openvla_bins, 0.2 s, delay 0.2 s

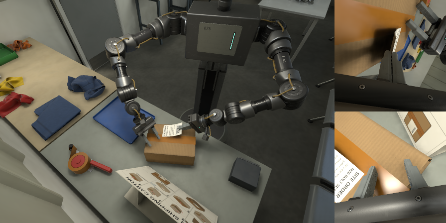R -72 155 923, 50 83 25, -73 55 -41, 51. L 75 90 936, -81 29 51, -57 -56 -60, 0. Base. Camera 941, -4 -63 -78

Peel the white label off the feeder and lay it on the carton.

128 128 128 128 128 128 120 129 130 129 128 128 128 25 128 128 128
